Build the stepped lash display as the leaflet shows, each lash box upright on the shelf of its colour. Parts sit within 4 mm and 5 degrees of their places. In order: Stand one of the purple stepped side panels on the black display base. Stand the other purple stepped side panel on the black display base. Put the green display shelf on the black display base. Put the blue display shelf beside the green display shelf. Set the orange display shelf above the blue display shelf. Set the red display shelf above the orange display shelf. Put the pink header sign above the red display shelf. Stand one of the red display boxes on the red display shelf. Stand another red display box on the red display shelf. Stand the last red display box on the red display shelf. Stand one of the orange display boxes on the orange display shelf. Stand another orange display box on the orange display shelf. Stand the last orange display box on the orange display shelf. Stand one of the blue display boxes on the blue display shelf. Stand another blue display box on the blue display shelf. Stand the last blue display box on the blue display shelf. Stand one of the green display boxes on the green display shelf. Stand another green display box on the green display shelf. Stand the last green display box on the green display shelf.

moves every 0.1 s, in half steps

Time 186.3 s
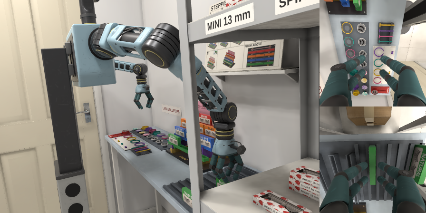C508 R551595456500600500409500459021t519481631i519519631m481518631r481482631e505486426 L474553627501600500409501458032t519524631i519476632m481475632r481524631e403479651

R500514500
R500530500
R500536498
R500532500t500505500i500496500m500495500r500505500
R498520498
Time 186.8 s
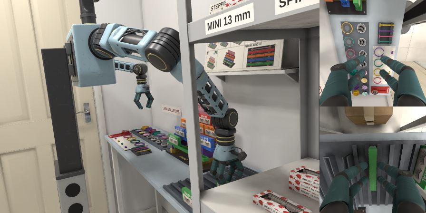C508 R551600456500600501409500459020t519482631i519518631m481518631r481482631e507489428 L474553628501600500409501458032t519524631i519476632m481475632r481524631e403479651

R498510500t500505500m500495500r500505500
Ri500496500m500499500r500505500
R498498500i500498500m500496499r500503499
R498478500t500505498i500492497m500490496r500509496
R498454500t500509496i500486494m500484493r500514493
